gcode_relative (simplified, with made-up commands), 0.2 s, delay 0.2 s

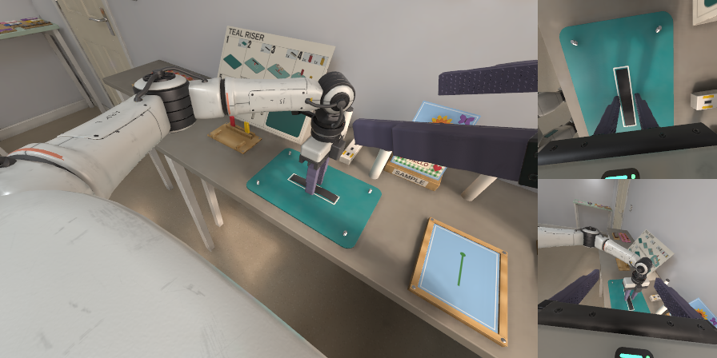R 395 51 347, 35 84 -42, 93 -34 10, 128. L 530 185 13, 0 0 -100, 100 -1 0, 35. Base. Camera 134 47 462, 55 41 -73, 59 -81 0

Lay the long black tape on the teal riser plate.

T2 G91 G1 X0.0 Y0.0 Z9.0 A0.0 B0.0 C0.0 S11.7
